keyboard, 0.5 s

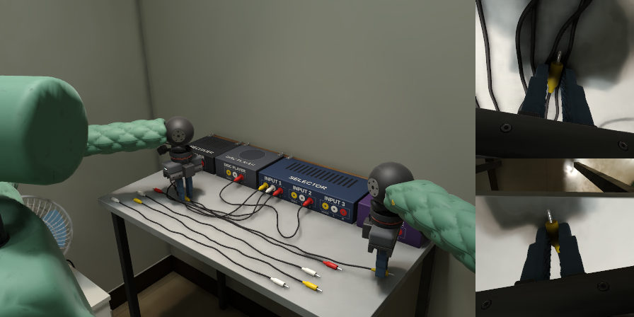R 285 617 783, -1 100 0, -47 0 -88, 11. L -190 634 1195, 0 100 -1, 79 0 61, 16. Base. Camera 1431, -2 40 92, 100 5 0

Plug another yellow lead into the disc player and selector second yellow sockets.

R> x11 L> x16
